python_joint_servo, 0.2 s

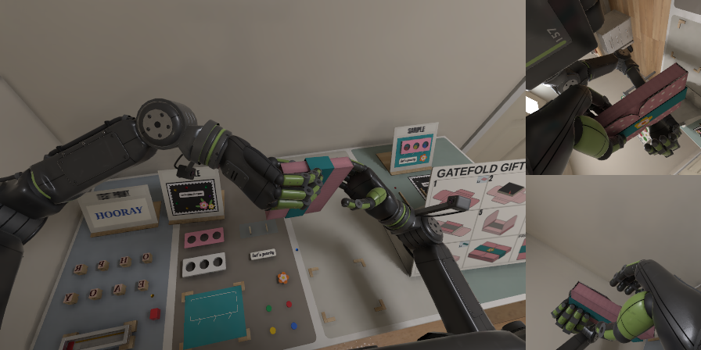R joints -15 28 10 116 144 -55 2, 339 -182 1099, -19 90 39, 97 12 20, 60, tips 15 9 124, 21 85 126, 3 84 126, -12 85 121, -28 87 109. L joints 71 29 -65 116 121 -52 -130, 323 -107 1141, 24 -93 -27, 96 19 22, 19, tips 16 -28 124, 21 -63 126, 4 -62 125, -12 -60 121, -28 -59 109. Torso joints 459. Base. Head -7 49. Camera 99 -10 1424, 65 -8 -76, -12 -99 0
right.servo_j([-0.268, 0.495, 0.175, 2.024, 2.510, -0.965, 0.028])
right.gripper.move(0.060)
right.move_thumb(0.015, 0.009, 0.124)
right.move_index(0.021, 0.085, 0.126)
right.move_middle(0.003, 0.084, 0.126)
right.move_ring(-0.012, 0.085, 0.121)
right.move_little(-0.028, 0.087, 0.109)
left.servo_j([1.237, 0.514, -1.138, 2.030, 2.111, -0.902, -2.276])
left.gripper.move(0.019)
left.move_thumb(0.016, -0.028, 0.124)
left.move_index(0.021, -0.063, 0.126)
left.move_middle(0.004, -0.062, 0.125)
left.move_ring(-0.012, -0.060, 0.121)
left.move_little(-0.028, -0.059, 0.109)
torso.move(0.459)
base.move(0.000, 0.000, 0.000)
head.move(-0.122, 0.859)

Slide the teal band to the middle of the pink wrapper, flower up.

right.servo_j([-0.173, 0.609, 0.160, 2.087, 2.428, -0.872, 0.099])
right.move_middle(0.003, 0.084, 0.125)
left.servo_j([1.247, 0.502, -1.178, 2.004, 2.016, -0.915, -2.321])
left.gripper.move(0.004)
left.move_thumb(0.014, -0.051, 0.116)
left.move_index(0.020, -0.047, 0.120)
left.move_middle(0.005, -0.056, 0.123)
left.move_ring(-0.012, -0.056, 0.120)
